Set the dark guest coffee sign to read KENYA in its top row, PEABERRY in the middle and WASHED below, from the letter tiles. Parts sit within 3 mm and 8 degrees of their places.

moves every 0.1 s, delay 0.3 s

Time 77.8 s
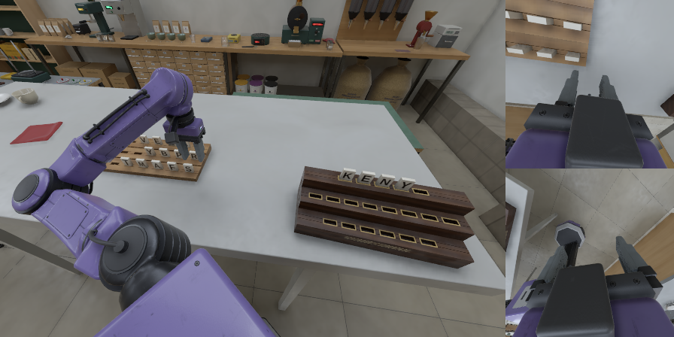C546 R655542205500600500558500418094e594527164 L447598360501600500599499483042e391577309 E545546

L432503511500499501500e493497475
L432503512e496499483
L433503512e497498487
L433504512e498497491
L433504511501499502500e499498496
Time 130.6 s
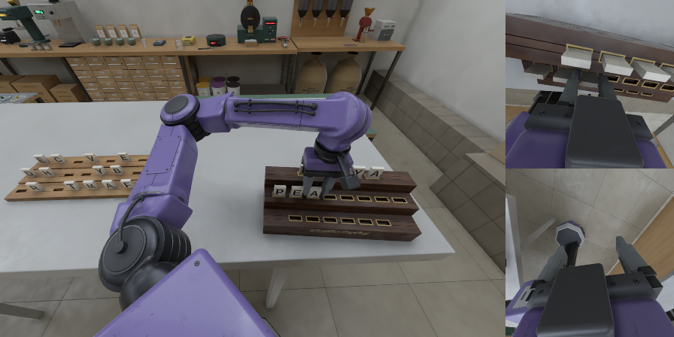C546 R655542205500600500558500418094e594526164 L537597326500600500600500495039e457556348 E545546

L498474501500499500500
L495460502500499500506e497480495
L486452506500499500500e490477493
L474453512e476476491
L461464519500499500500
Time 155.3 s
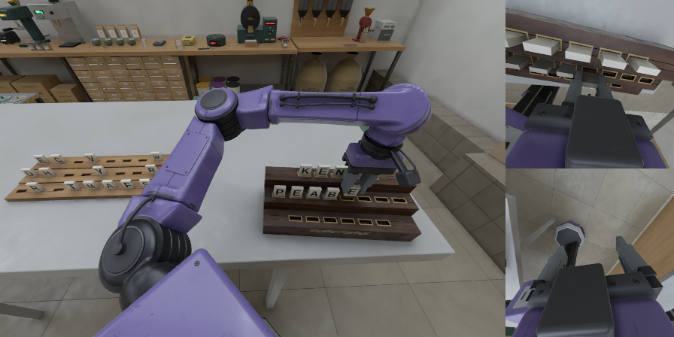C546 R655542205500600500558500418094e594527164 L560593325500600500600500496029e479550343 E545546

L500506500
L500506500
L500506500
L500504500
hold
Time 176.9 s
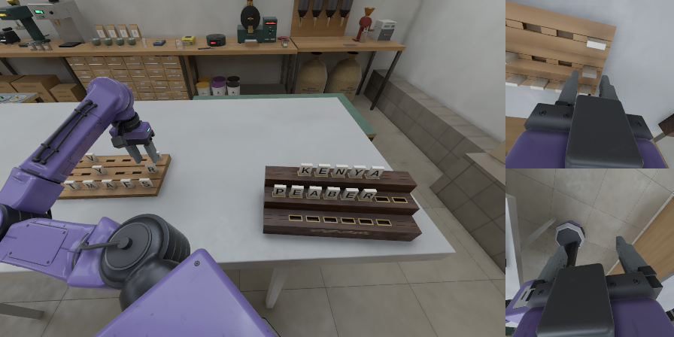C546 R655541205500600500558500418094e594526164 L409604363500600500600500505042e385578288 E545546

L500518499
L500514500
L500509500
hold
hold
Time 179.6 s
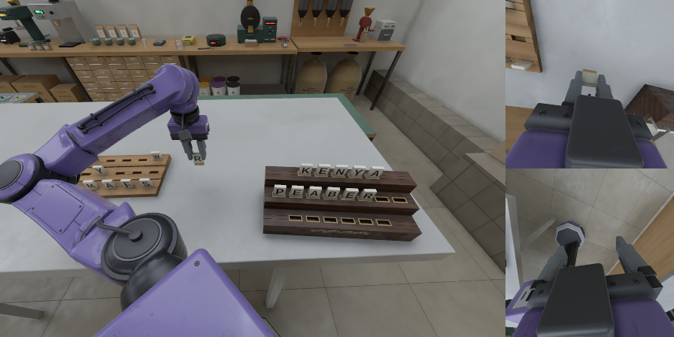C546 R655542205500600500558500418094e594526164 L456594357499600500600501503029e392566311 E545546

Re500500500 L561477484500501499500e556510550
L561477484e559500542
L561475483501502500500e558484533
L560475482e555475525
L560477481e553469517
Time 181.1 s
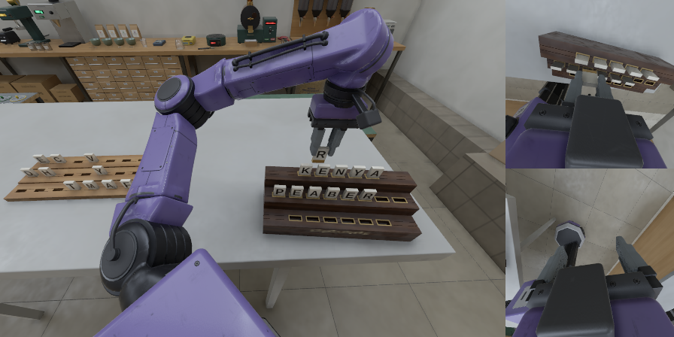C546 R655542205500600500558500418094e594526164 L540572335499600500600501499029e462544344 E545546

L563511483501501499500e558506475
L556523485e550514478
L546535487500502499500e540521483
L531542492e523526494
L517541497e512523501
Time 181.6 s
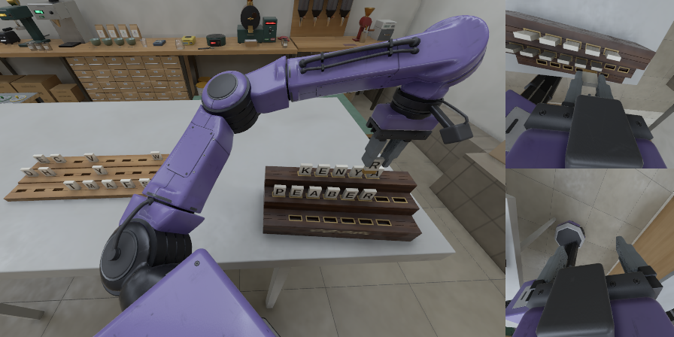C546 R655542205500600500558500418094e594526164 L569573327499600500600501498029e489540334 E545546

L507532501500501498500e503518506
L502522501
L500511501
hold
hold
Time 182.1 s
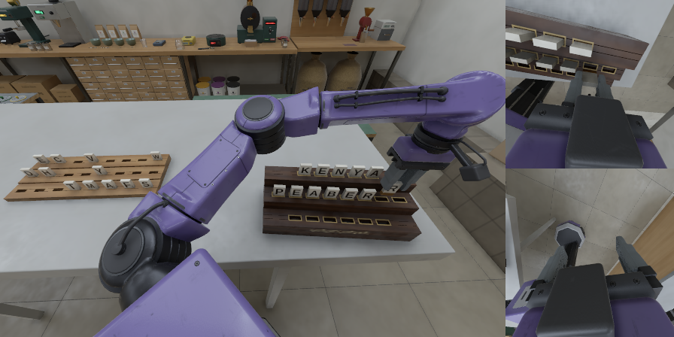C546 R655542205500600500558500418094e594526164 L582589323499600500600501496029e500549330 E545546

hold
hold
hold
hold
hold
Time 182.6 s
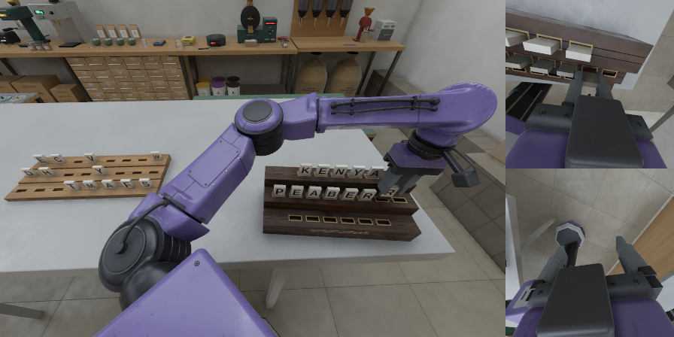C546 R655542205500600500558500418094e594526164 L583592323500600500600500495029e500550331 E545546

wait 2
L500502500
L500504500
L500505500
L500505500
L500506500
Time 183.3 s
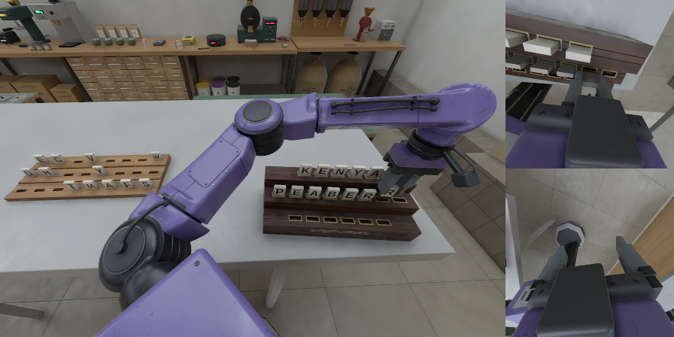C546 R655542205500600500558500418094e594526164 L583592323500600500600500495029e500551331 E545546

L499507500
L499507500
L499506500
L500505500
L500504500
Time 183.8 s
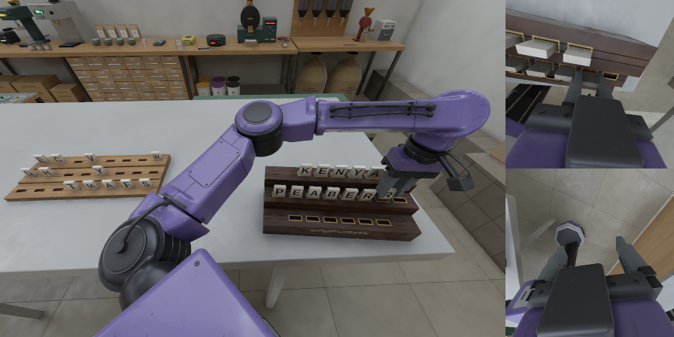C546 R655542205500600500558500418094e594526164 L583595324500600500600500495029e500552331 E545546

hold
hold
L500502500500500500510
L500502500500500500507
hold
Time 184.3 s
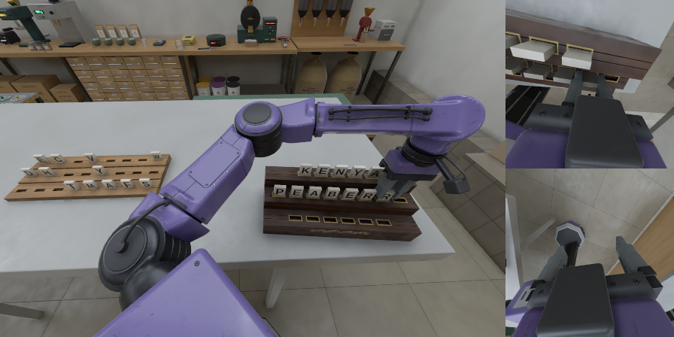C546 R655542205500600500558500418094e594526164 L583597324500600500600500495029e500552332 E545546

hold
L500498500
L500492500
L499484500e501496498
L496469501e499487496
L491457502500499500506e497479495
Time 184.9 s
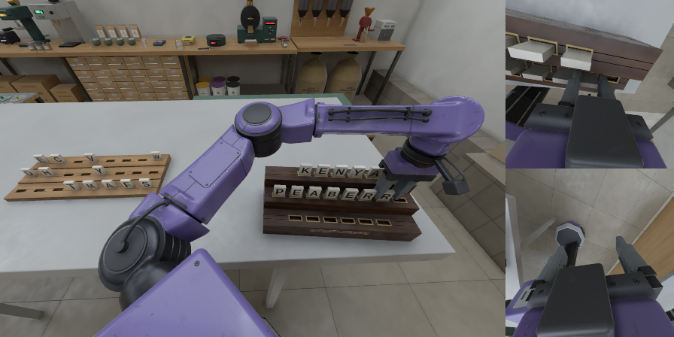C546 R655542205500600500558500418094e594526164 L583597324500600500600500495036e500553332 E545546

L478452506e483475502
L464457510e470478511
L449471515e454484521
L441484518e446490524
L436496519499499501500e441497525
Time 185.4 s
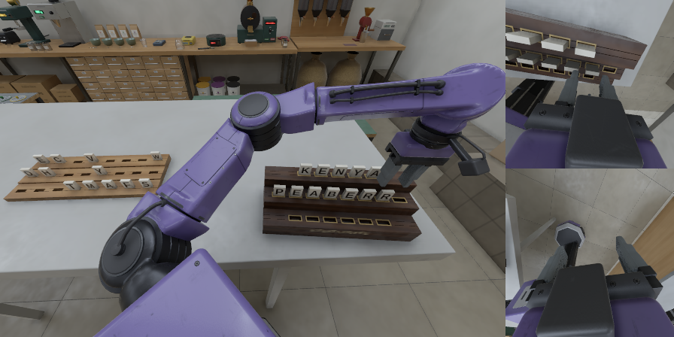C546 R655542205500600500558500418094e593526164 L579583324500600500600500496042e497546331 E545546

L435501519e439503522
L436504518e439507518
L436505518500499501500e439510513
L436506518e439512508
L435507519e439515504
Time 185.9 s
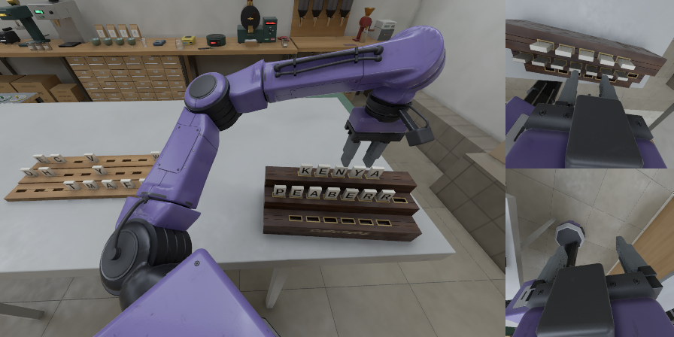C546 R655542205500600500558500418094e594526164 L555576332501600500600499497042e473542341 E545546

L435509519e441518500
L436510518499499502500
L437512518
L437514517
L438517518500499501500
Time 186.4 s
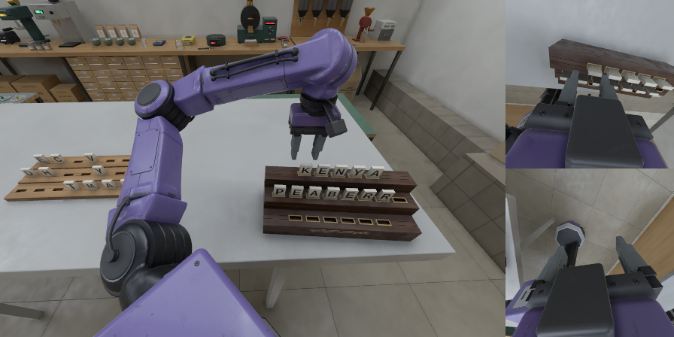C546 R655542205500600500558500418094e594526164 L526578340501600500600499498042e445549345 E545546

L438519517
L438520518
L437518518500499501500
L437516517
L437513515e463532467
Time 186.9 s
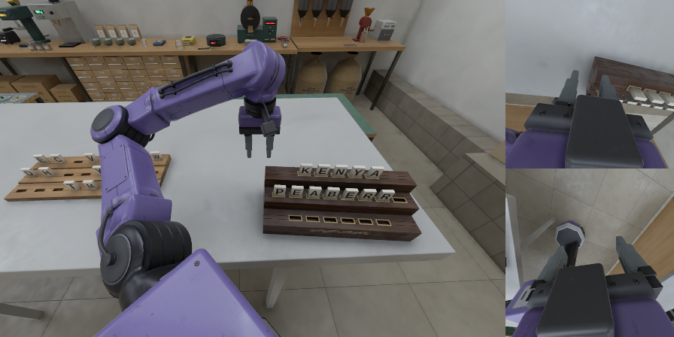C546 R655542205500600500558500418094e594526164 L497584348501600500600499499042e419560339 E545546

L436512512e465523462
L434510510e467515458
L433509506500499502500e467509453
L433508504e471505452
L433508503500499501500e475501451
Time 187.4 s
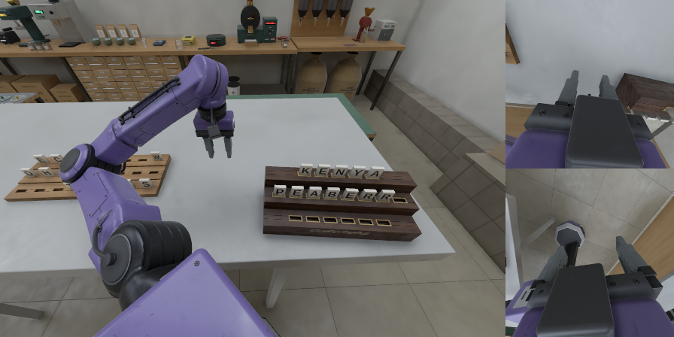C546 R655542205500600500558500418094e594526164 L469591355501600500600499500042e401576324 E545546

L433508503500499501500e480499453
L433508503e484497455
L433508502500499501500e487496457
L433507502500499501500e490496461
L433507502e493496467
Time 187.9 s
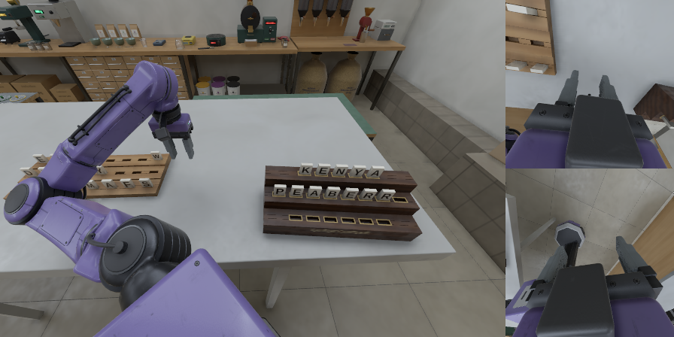C546 R655541205500600500558500418094e594526164 L439595358501600500600499501042e389579303 E545546

L433507503500499501500e495495472
L433507503e497495478
L433507503500499501500e498493483
L433506503e499496489
L434505502500499501500e499495494
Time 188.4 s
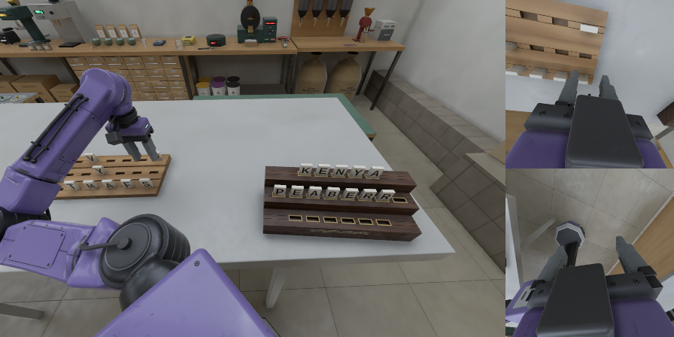C546 R655542205500600500558500418094e594526164 L409598359501600500600499502042e384578286 E545546

L436504502e500499500
L443504502e500501504
L453506502501499501500e501504505
L468509502e500502505
L482508501
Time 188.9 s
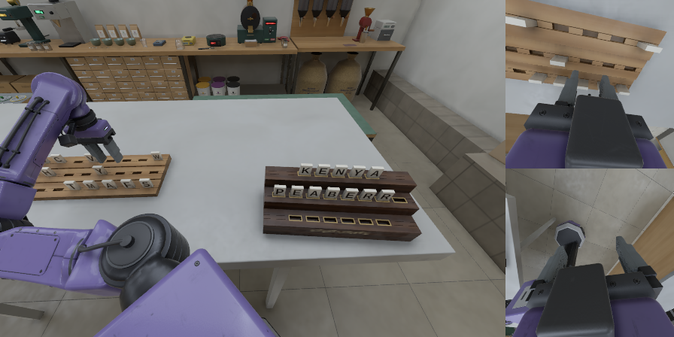C546 R655542205500600500558500418094e594526164 L380601360501600500600499503042e384575282 E545546

L492506501
hold
L499501500500499501500
hold
L500500500
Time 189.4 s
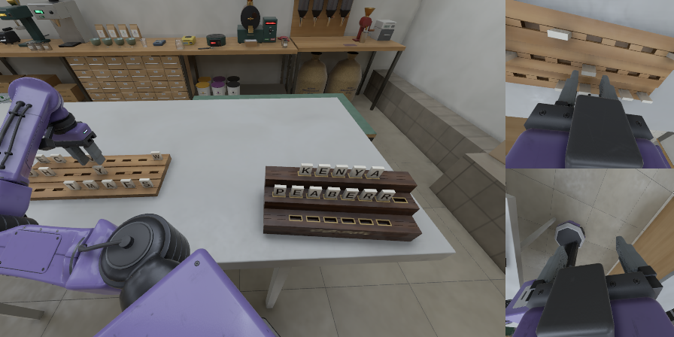C546 R655541205500600500558500418094e594526164 L366604360501600500600499504042e384577283 E545546

hold
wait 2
L500508500
L500516501
L500520501
L500519500
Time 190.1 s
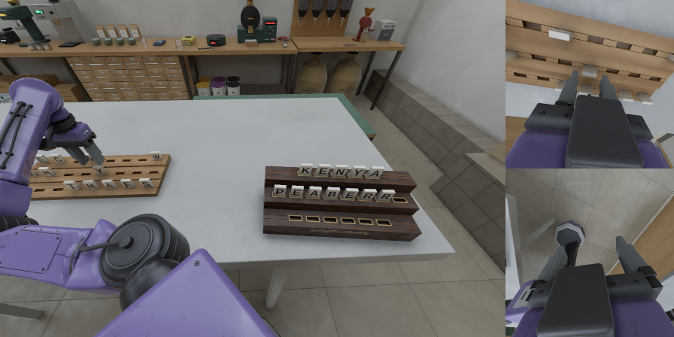C546 R655542205500600500558500418094e594526164 L366604360500600500600500505042e384577283 E545546

L500514500
L500509500
hold
hold
hold
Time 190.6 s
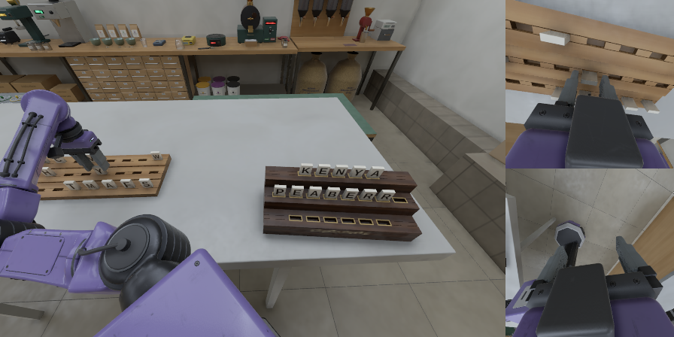C546 R655541205500600500558500418094e594526164 L366611360500600500600500505042e384581282 E545546

L500500500500500500472
hold
hold
hold
L500496500
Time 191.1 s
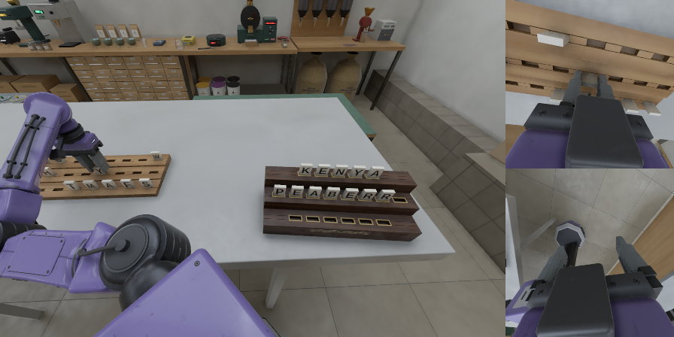C546 R655542205500600500558500418094e594526164 L366612361500600500600500505029e384582282 E545546

L500490500
L505483499
L515478499
L531478498500501500500e498483496
L547484498e499487492
L559490497e499488493
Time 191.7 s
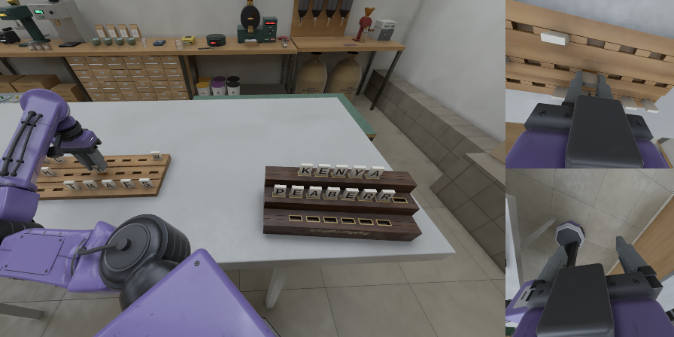C546 R655541205500600500558500418094e594526164 L366610360500600500600500505029e384580282 E545546

L564494497
L565495497499501499500
L565493497
L565492497e501484509
L565492496500501499500e502486514
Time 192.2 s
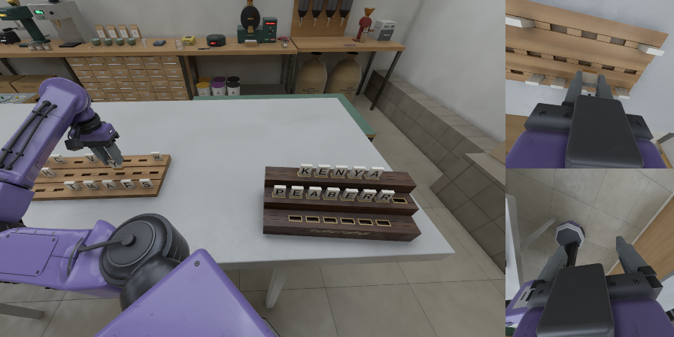C546 R655542205500600500558500418094e594527164 L386603360499600501600501504029e383573279 E545546

L565492497e503486519
L565491497e504485523
L565491497
L565491497500501499500
L565491497
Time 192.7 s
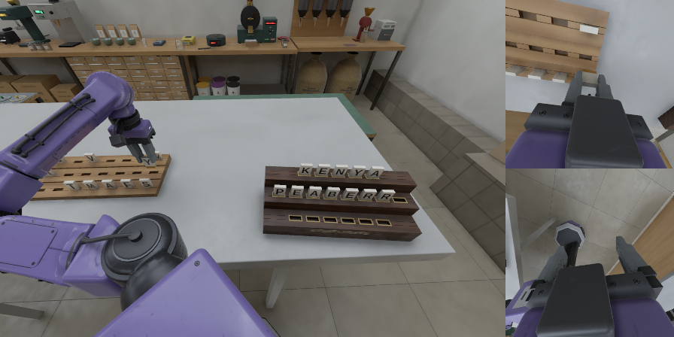C546 R655542205500600500558500418094e594526164 L416599358499600500600501503029e384566284 E545546

L565491497
L565491497
L565491497500501499500e522501551
L565490495e527512556
L564488493e534522560
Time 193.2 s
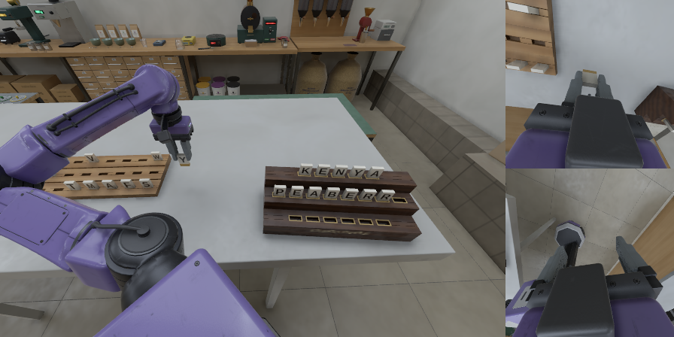C546 R655542205500600500558500418094e594527164 L445595357499600500600501502029e388559298 E545546

L563486490e542528561
L561483487e551528559
Re501500500 L560480485500501499500e558521553
Re501500500 L559476484e560507545
Re500500500 L559473484e559489535
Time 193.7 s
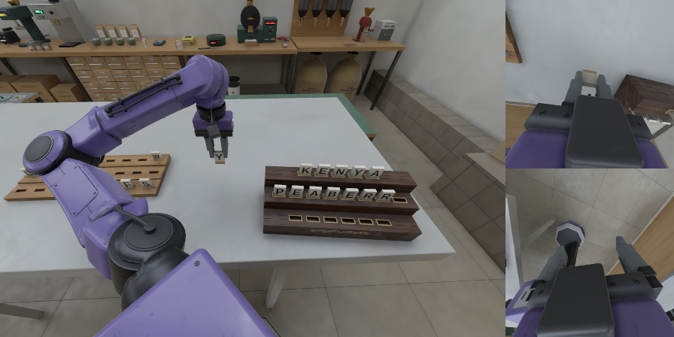C546 R655541205500600500558500418094e594526164 L471591355500600500600500501029e401564324 E545546

L558472484e557476526
L557473484500501500500e553469518
L558477484e552468512
L559482484e553469507
L561488484e552470502
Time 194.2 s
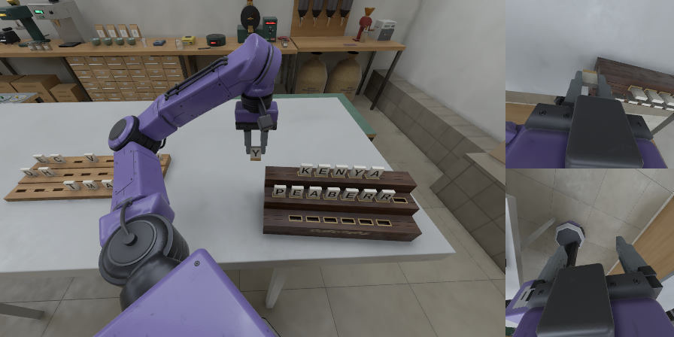C546 R655542205500600500558500418094e594526164 L501580348500600500600500500029e427565343 E545546

L562493483e551472498
L563497483500501498500e551474494
L563499483e551473489
L564500484e551474484
L564500484e554481482
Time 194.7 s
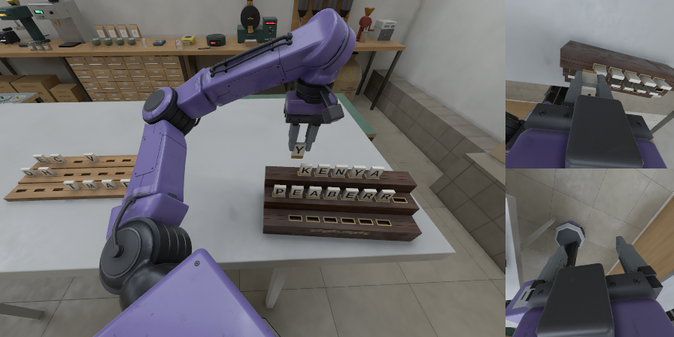C546 R655542205500600500558500418094e594526164 L528572340498600500600502499029e452550346 E545546

L564500484e557491480
L563501484500501498500e559498478
L563502484e560502473
L563504484500501499500e560505467
L563508484500501499500e561510460
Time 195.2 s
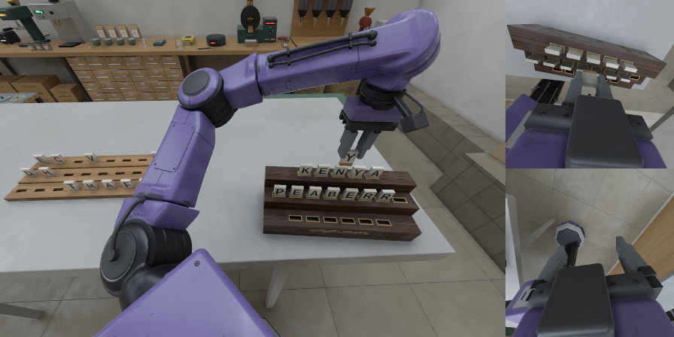C546 R655542205500600500558500418094e594526164 L556571333499600500600501498029e476540339 E545546

L558519485e554516460
L549533487500501498500e543523468
L535542492e528525482
L521543496e514524496
L510537500
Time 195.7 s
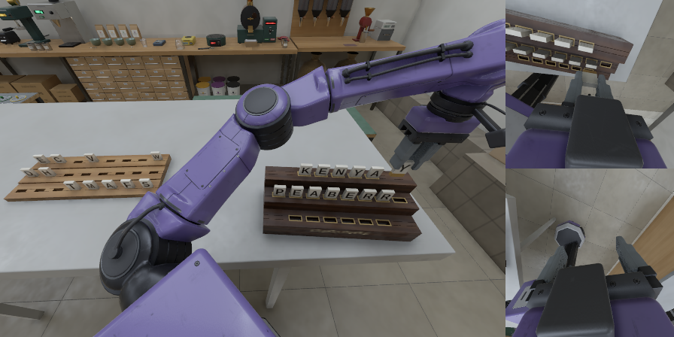C546 R655542205500600500558500418094e594526164 L584574325498600500600502497029e504542323 E545546

L504527501499501499500
L501516501
L500507500
hold
hold
